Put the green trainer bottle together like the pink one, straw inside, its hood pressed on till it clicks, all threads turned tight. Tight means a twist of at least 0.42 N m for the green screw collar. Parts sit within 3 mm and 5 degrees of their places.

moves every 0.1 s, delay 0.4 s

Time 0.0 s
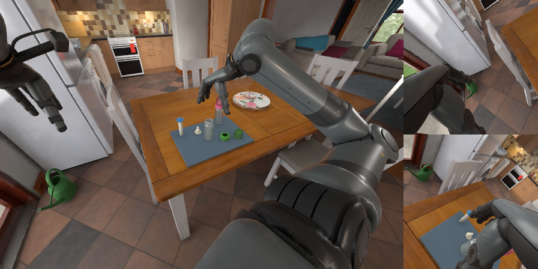C540 R510562361500600499429501570096t517487622i529606624m506607625r482607621e596562310 L412549323500600499571500430096t517513622i529394623m506393625r482393621e399510222 E454540

hold
B500500497
B501500488
B503500475
R501500500 L501500501 B504500461
R502501501 L502500502 B504500451
B505500442
R502500500 L502499500 B506500435
B507500429
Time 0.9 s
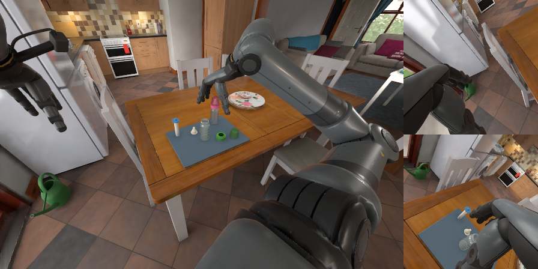C540 R510562361501600500429501570096t517487622i529606623m506607625r482607621e595562312 L412549323500600500571500430096t517513622i529394623m506393625r482393621e399510221 E454540

B507499425
B508499422
R501500500 L501500501 B508499421
B507499423
B506499427
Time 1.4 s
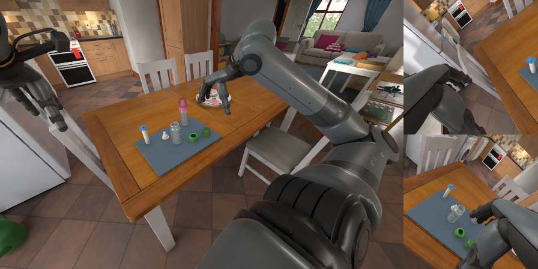C540 R511562361500600499429501570096t517487622i529606623m506607625r482607621e594563312 L413549323500600499571500430096t517513622i529394623m506393625r482393621e399510219 E454540

B506499434
L500499498 B506500441
R499499499 B505500450
B504500460
R499499499 L499500499 B503500471
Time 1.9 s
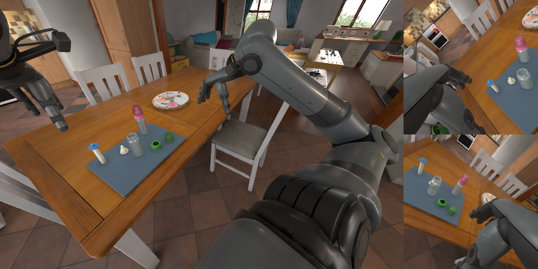C540 R511562361500600499429501570096t517487622i529606623m506607625r482607621e594563312 L413549324500600499571500430096t517513622i529394623m506393625r482393621e399510220 E454540

B502500483
R498500499 L498500498 B503500494
B512500500
R498500500 B527500501
B541500501
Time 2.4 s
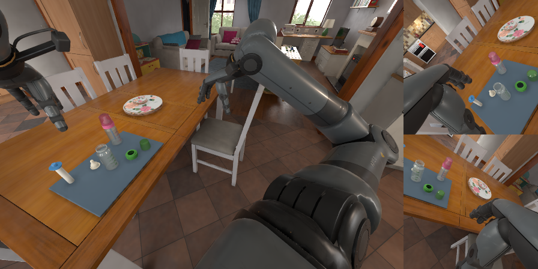C540 R511562361500600499429501570096t517487622i529606623m506607625r482607621e596563310 L413549323499600499571500430096t517513622i529394623m506393625r482393621e399510222 E454540

B548500500
B545500500
B533500500
B516500500
hold
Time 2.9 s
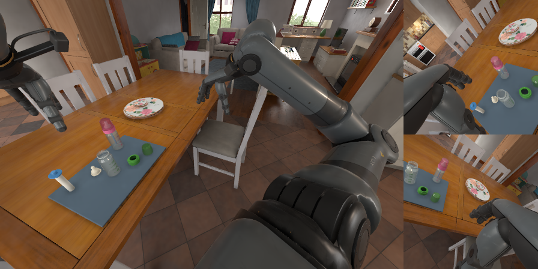C540 R510562361500600500429500570096t517487622i529606623m506607625r482607621e598563309 L412548323499600500571500430096t517513622i529394623m506393625r482393621e400510221 E454540

hold
hold
hold
hold
hold
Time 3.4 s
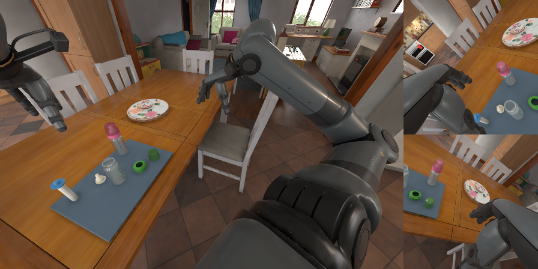C540 R510562361501600499429501570096t517487622i529606623m506607625r482607621e596562310 L412549323500600499571500430096t517513622i529394623m506393625r482393621e399510223 E454540

hold
E501500
L500500500 E514500
E541500
E574500
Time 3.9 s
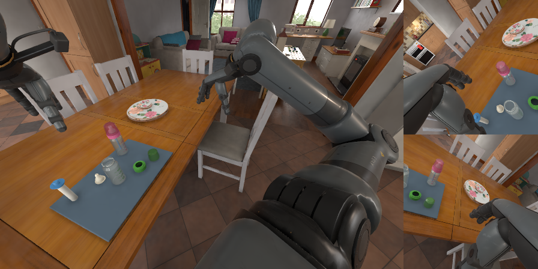C540 R510562361501600499429501570096t517487622i529606623m506607625r482607621e597562310 L412549323500600499571500430096t517513622i529394623m506393625r482393621e399510222 E454540

E602500
E614500
E607500
E581499
hold
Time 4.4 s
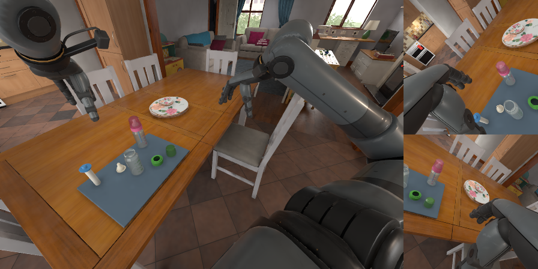C540 R536562356500600499444501583096t517487622i529606623m506607625r482607621e611562290 L433549338499600499556500417096t517513622i529394623m506393625r482393621e400510242 E466540

hold
hold
hold
hold
hold
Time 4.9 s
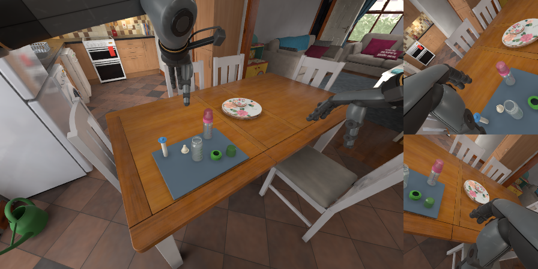C540 R589562327500600499487501599096t517487622i529606623m506607625r482607621e626562234 L489549357499600500514500401096t517513622i529394623m506393625r482393621e416510285 E492540

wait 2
Rm500487500r500495501
Rm500461491r502473499
Ri500499500m500443469r505441478
Rm500453455r504441453
Rm500476460r502464448
hold
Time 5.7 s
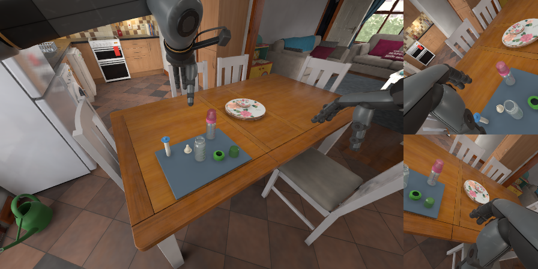C540 R591562325500600499488501599096t517487622i529606623m506599625r482604622e626562232 L490549357499600500512500401096t517513622i529394623m506393625r482393621e417510286 E493540

Rr500499490
Rr500500497
hold
Re499511508
Re498520514
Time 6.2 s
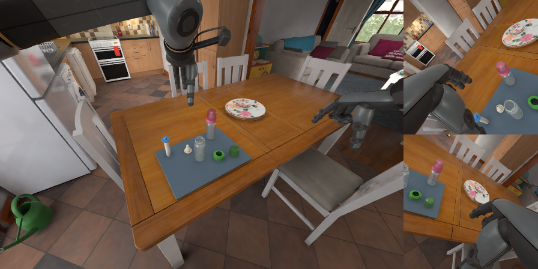C540 R591562325500600499488501599071t517487622i529605624m506544576r487540568e626562232 L490549357499600500512500401096t517513622i529394623m506393625r482393621e417510286 E493540

Re497521516
Re496520517
Re495521518
Ri500499501e494521519
R492502503500498500500t500506502i499489502e496513515 L498503498501499497500
R479505508500495500500t500511502i498483500e499501512 L495507496502498493500
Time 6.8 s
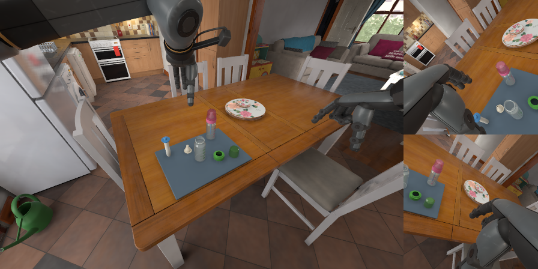C540 R591563325500600499488501599071t517487622i529605624m506544575r487540567e626569237 L490549357499600500512500401096t517513622i529394623m506393625r482393621e417510286 E493540

R466508512500491500500t500512502i499486499 L490512495504498488500
R455510516500488500500t500511500i499490493 L487516493505497484500
R450511519500487500500t500510494i499490486 L486518492505496482500
R449511519501487500500t500509491i499489486 L487519492505496482500
R449512519501487501500t500511485i499490491 L488519492506496482500
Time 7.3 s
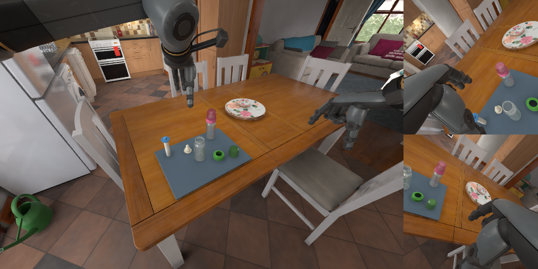C540 R586563327500600499484501599061t517492623i528594625m506544575r487540567e623576246 L489550356504600501514501401096t517513622i529394623m506393625r482393621e413511285 E493540

R449512519501486501500t500511488i499490497 L489519492506496482500
R450512518501487501500t500511492i499494499 L489519492505496483500
R453511517500488501500t500510497i499495500e491480532 L488518493505496483500
R455511518501488502500t500505499i500498499 L489518493505496483500
R451512520501487502500t501510497i499489495m500500498r500500498e477524550 L490520493505497483500
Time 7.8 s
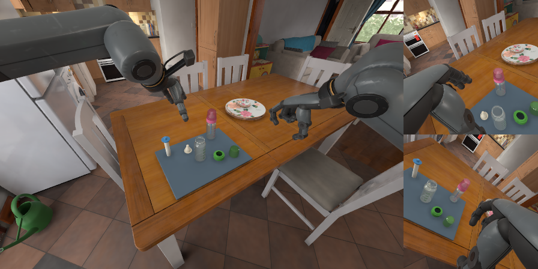C540 R561570337501600499462501592033t517510615i527576610m506544575r487540567e625563256 L484560352535593513521506402096t517513622i529394623m506393625r482393621e396520276 E493540

R449513520501487501500t500499500i500499500m500499500r500500499e470530552 L490521493506497483500
R448512519501486500500t500501500 L489521493506496482500
R448512518501486500500t500504500i500497500m500499500 L489521492505496482500
R449512518500487501500t502516494i499484492m500500497r500500498 L490521492505496482500
R450512518500487501500t500501500i500499500m500501500r500500501 L491521493506496482500
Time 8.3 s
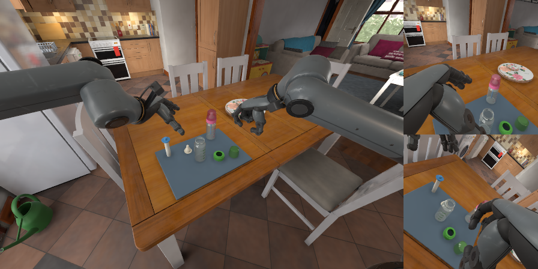C540 R536577347500600499442501581015t517524607i526566608m506544575r487540567e618558276 L479570349561575525530507405096t517513622i529394623m506393625r482393621e383528264 E493540

R450512519501487501500t499495502i500507503 L492522494506496482500
R455511517501488501500 L495519495505497484500e492540490
R467508512501491501500m500500501 L497513496503497488500e492549487
R477505508501494501500 L499510497502498492500e494554485
R482504507501495501500i500501500 L498508498503498493500e499558482
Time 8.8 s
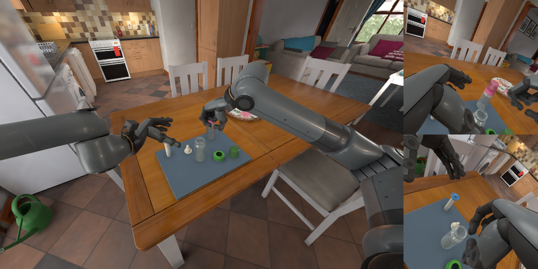C540 R508583357501600499423501564000t519534604i525556604m506543573r487540565e598568299 L475581345580547537539505408096t517513622i529394623m506393625r482393621e377539255 E493540

R482504507500495500500 L497508499503498493500e503557480
R476506509500494500500 L496510499502498492500e508558477
R463508514500491501500 L497512500502498491500e515560476
R454512517500488501500 L497511500503498492500e517552478
R450512519501487500500 Le511528487
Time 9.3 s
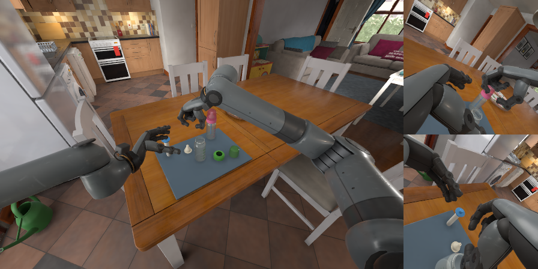C540 R491587364500600500414500551013t517525608i526567609m506544575r487540567e584569308 L473586343587527542543502410096t517513622i529394623m506393625r482393621e374564247 E493540

R453515518501488500500
R460520514501490500500
R471525510501493501500
R485526506501496501500
R496523503
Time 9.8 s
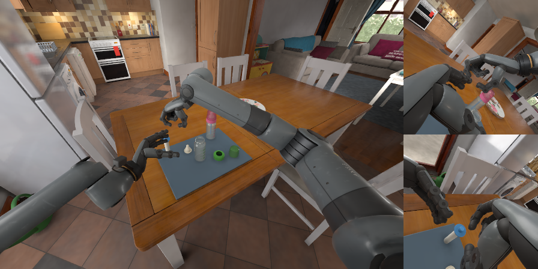C540 R471592372500600499406501534013t517525608i526567609m506544575r487540567e563567314 L472591343588514546546500411096t517513622i529394623m506393625r482393621e379589237 E493540

R500513501 L501500500
hold
hold
hold
R502507503t500502500i500499500
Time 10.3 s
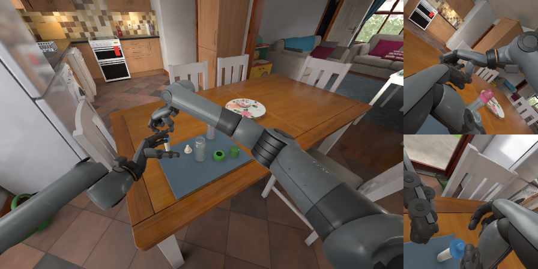C540 R458604377500600500403500523013t517525608i526567609m506544575r487540567e547569315 L472591343588514546546500411096t517513622i529394623m506393625r482393621e380589237 E493540

R504515507t501503499i500498499m500500499r500500499 L500500500
R503520505t500502500i500498500m500499500r500501500
R501520502i500499500m500500499r500500499
R500516500t500503499i500497499m500500498r500500498
R500511500t500499500i500499500m500501500r500499500
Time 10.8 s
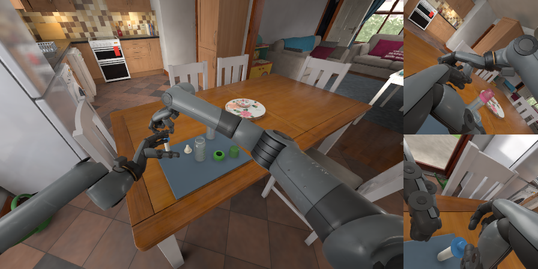C540 R458606378500600500403500523013t517526608i526567609m506544575r487540567e547569315 L472591343588514546546500411096t517513622i529394623m506393625r482393621e380589237 E493540

R500506500t501501499i500498499m500500499r500500499
Rt500500501i500500501m500500502r500500502
Rt500501500i500499500m500500501r500500501
Ri500501501
Rt500499500
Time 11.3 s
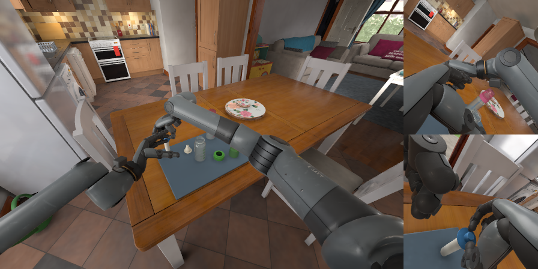C540 R459616379500600500403500523008t517529607i526564608m506544573r487540565e546573313 L472591343588514546546500411096t517513622i529394623m506393625r482393621e380589237 E493540

hold
Rt500502500i500497500
Rt500504500i500495500
hold
Rt500503500i500495500
Rt500499500i500499500
Rt501501499i500498498m500500498r500501498
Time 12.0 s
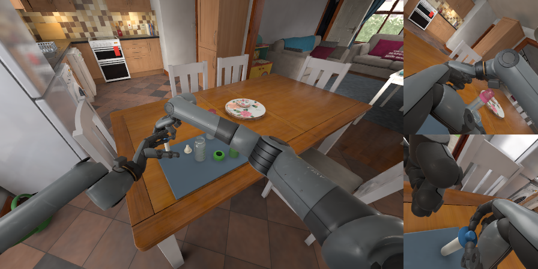C540 R459616379500600500403500523008t517529607i525564609m506544575r487540567e546573313 L472591343588514546546500411096t517513622i529394623m506393625r482393621e380589237 E493540

Ri500498498m500500497r500500497
Rt501504498i500496498
R500496499t500504499m500500497r500500497
R500484499m500500497r500500497
R500469500i500497499m500500497r500500497
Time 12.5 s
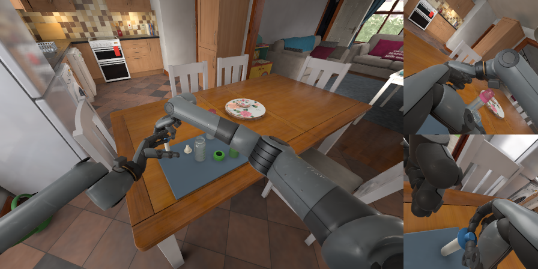C540 R459616379500600500403500523005t517531607i525560609m506544574r487540566e546573313 L472591343588514546546500411096t517513622i529394623m506393625r482393621e380589237 E493540

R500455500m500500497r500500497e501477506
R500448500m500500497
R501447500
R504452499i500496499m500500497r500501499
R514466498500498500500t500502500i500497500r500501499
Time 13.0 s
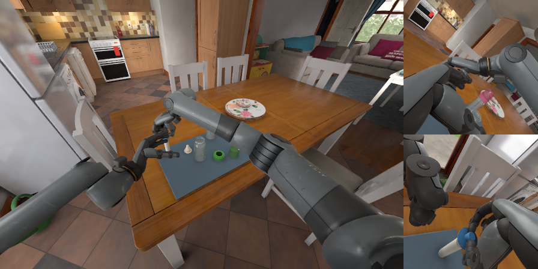C540 R459609379500600500403500523003t517532607i525559608m506544569r487540561e546571314 L472591343588514546546500411096t517513622i529394623m506393625r482393621e380589237 E493540

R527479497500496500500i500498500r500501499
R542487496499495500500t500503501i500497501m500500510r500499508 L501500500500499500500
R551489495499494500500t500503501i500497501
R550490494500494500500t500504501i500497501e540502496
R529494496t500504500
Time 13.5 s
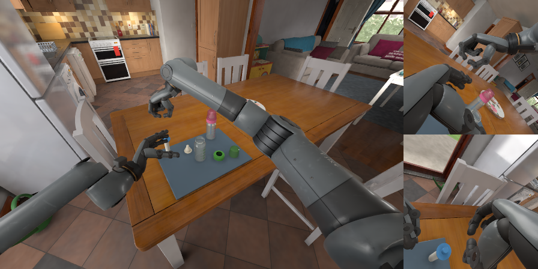C540 R461584378500600500402500522000t518535606i525555608m506544565r487541559e548559316 L472591343588514546546500411096t517513622i529394623m506393625r482393621e380589237 E493540

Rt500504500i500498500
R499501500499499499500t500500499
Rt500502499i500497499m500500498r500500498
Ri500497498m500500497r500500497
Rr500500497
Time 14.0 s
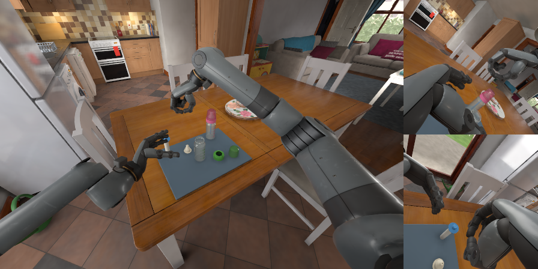C540 R482578376499600501401499513000t517539608i524552609m506544575r487540567e565560315 L472591343587514546547500412096t517513622i529394623m506393625r482393621e379590237 E493540

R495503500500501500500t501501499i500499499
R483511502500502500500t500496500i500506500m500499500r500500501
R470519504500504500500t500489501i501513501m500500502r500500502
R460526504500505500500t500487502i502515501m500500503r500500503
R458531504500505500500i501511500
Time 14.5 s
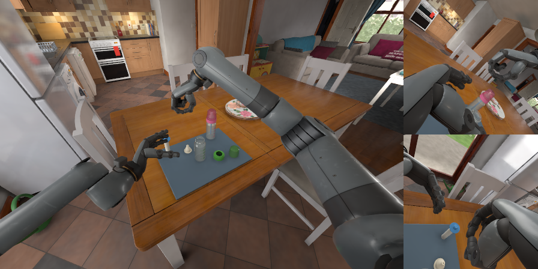C540 R483578376500600500401500512000t517539607i524550609m506544573r487540564e565560315 L472591343587514547547500412096t517513622i529394623m506393625r482393621e380590237 E493540

R461536504501505500500t500495499m500500501
R471537504501504501500
R485534502t500499499
R495525501
R499512500
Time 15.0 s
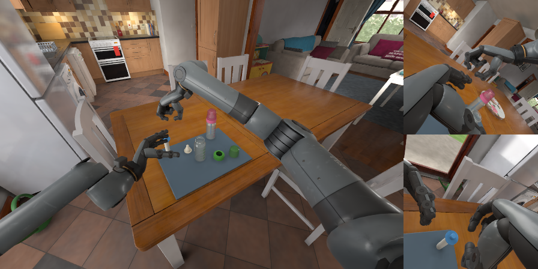C540 R467590378500600499402501519011t517527609i526565609m506544575r487540566e553563316 L472591343587514547547500412096t517513622i529394623m506393625r482393621e380590237 E493540

hold
hold
hold
R501509501500501500500t500501500
R502518501t501503499i500498499m500500499r500500499
